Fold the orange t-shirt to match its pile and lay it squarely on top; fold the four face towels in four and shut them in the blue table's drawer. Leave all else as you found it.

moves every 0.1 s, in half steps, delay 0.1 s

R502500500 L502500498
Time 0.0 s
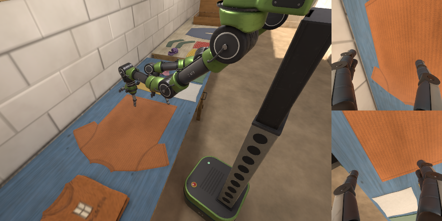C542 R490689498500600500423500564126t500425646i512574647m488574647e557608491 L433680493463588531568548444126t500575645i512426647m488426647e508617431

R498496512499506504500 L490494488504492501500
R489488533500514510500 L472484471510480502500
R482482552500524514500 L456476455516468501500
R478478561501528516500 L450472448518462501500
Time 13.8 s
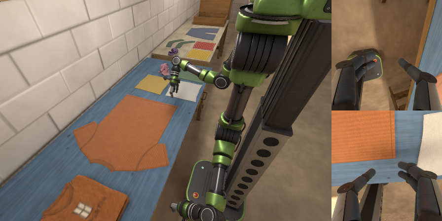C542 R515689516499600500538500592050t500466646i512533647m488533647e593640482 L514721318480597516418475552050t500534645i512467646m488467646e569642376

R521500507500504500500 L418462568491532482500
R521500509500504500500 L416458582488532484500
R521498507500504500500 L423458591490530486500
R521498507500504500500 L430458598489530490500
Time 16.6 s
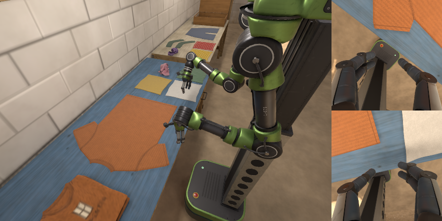C542 R539684521500600500553501585050t500466646i512533647m488533647e606642473 L520684406499600499485501599050t500534645i512467646m488467646e601634353

R502502500
hold
hold
hold
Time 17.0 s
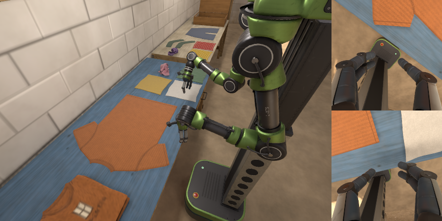C542 R540684522500600500553500584050t500466646i512533647m488533647e606642473 L521684406499600500486500599050t500534645i512467646m488467646e602634352

hold
hold
L500504500
hold
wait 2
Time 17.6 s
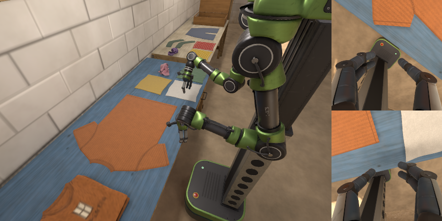C542 R540684522500600500553500584050t500466646i512533647m488533647e606642473 L521684406499600500486500599050t500534645i512467646m488467646e602634352

B501501500
B508506500
B520514499
B532523497
B539528496
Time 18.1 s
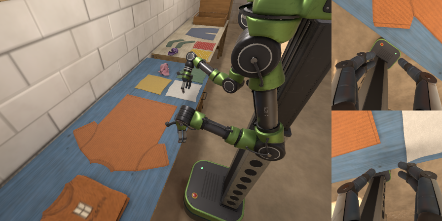C542 R535684520499600499554501584050t500466646i512533647m488533647e598642471 L516684405499600499486500599050t500534645i512467646m488467646e593634350

B539528497
B532522498
L506500501 B519513499
hold
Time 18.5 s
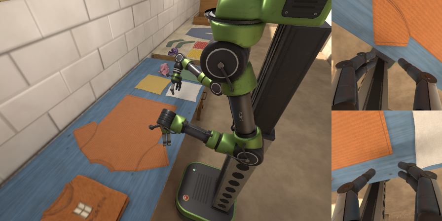C542 R516685516501600500554500584050t500466646i512533647m488533647e582642468 L496685401500600500487500599050t500534645i512467646m488467646e576634347

hold
hold
hold
hold
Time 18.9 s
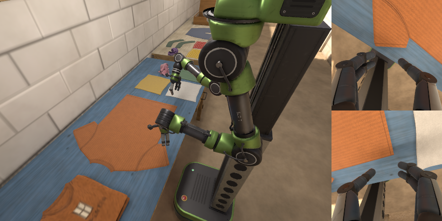C542 R518684517500600499554501584050t500466646i512533647m488533647e583642468 L498684402499600500487500599050t500534645i512467646m488467646e577634347

hold
hold
hold
hold
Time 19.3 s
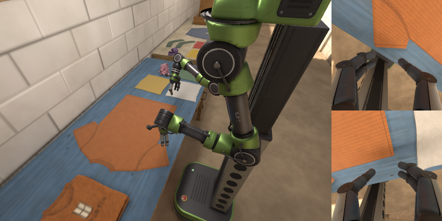C542 R516684517500600500554500584050t500466646i512533647m488533647e582642468 L496684402500600500487500599050t500534645i512467646m488467646e577634347

hold
hold
hold
R500510500e500508500 L500510500e500508500
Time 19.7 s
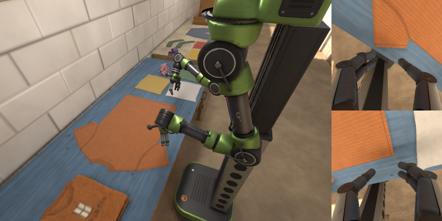C542 R517684517500600500554500584050t500466646i512533647m488533647e582642468 L497684402499600500487500599050t500534645i512467646m488467646e577634347

R502524500e500522500 L502524500e500522500
R502540500e500538500 L502540500e500538500
R500556500e500548498 L500556500e500548500
R500564498e502552498 L500566498e500552500
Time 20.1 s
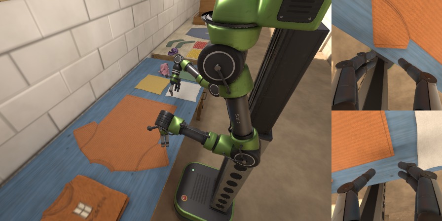C542 R517689517500600500554500584050t500466646i512533647m488533647e582647468 L497689402499600500487500599050t500534645i512467646m488467646e577639347

R500562498e500552498 L500562498e500552500
R500556498e500552500 L502556498e500552500
R500554500e500552500 L500552500e500552500
R500554500e500552500 L500556500e500552500
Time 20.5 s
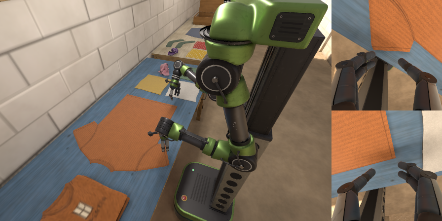C542 R517699516500600500554500584050t500466646i512533647m488533647e583656467 L497699401499600500487500599050t500534645i512467646m488467646e577648347

R500554500e500552500 L500554500e500552500
R500552500e500552500 L500554500e500552500
R502550500e500552500 L502550500e500552500
R502544500e500552500 L502544498e500552500
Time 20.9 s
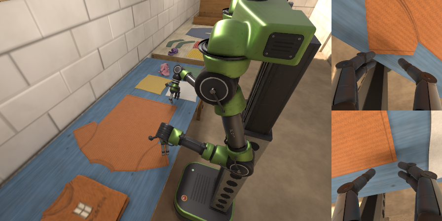C542 R517708517500600500554500584050t500466646i512533647m488533647e583665468 L497708402499600500487500599050t500534645i512467646m488467646e577657347

R502532500e500544502 L500532498e500544500
hold
L500506500
hold
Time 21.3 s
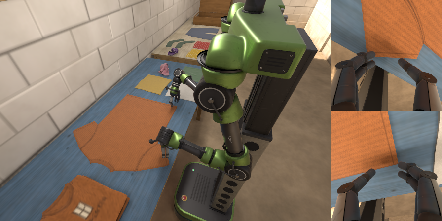C542 R517713517500600500554500584050t500466646i512533647m488533647e582671468 L497713401499600500487500599050t500534645i512467646m488467646e577662347

hold
R500502498
hold
R498508498500498500500 L500508498
R497520495500494500500 L502520498500498500500
R495532493500488500500 L503532496500496500500
